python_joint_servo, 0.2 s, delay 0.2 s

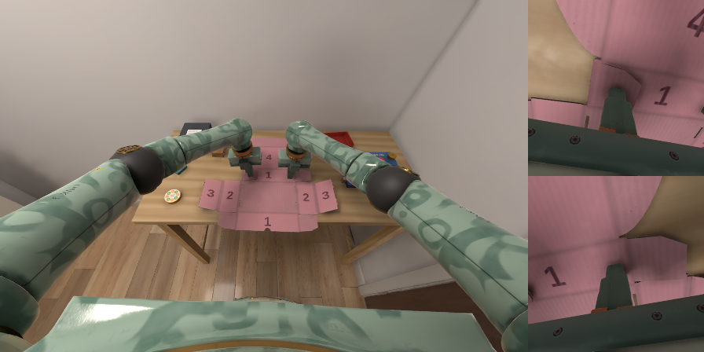R joints 64 5 -69 44 86 -94 64, 564 -85 835, 0 3 -100, 1 -100 -3, 0. L joints 71 8 -86 46 101 -82 62, 565 72 840, 0 -12 -99, 1 -99 12, 0. Torso joints 381. Base. Head 2 53. Camera 123 3 1409, 60 2 -80, 4 -100 0
right.servo_j([1.124, 0.082, -1.207, 0.767, 1.503, -1.637, 1.114])
right.gripper.move(0.000)
left.servo_j([1.232, 0.131, -1.496, 0.802, 1.759, -1.435, 1.088])
left.gripper.move(0.000)
torso.move(0.381)
base.move(0.000, 0.000, 0.000)
head.move(0.036, 0.925)

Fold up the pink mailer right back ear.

right.servo_j([1.141, 0.239, -1.197, 0.961, 1.599, -1.737, 1.173])
left.servo_j([1.224, 0.112, -1.494, 0.762, 1.753, -1.422, 1.064])
torso.move(0.380)
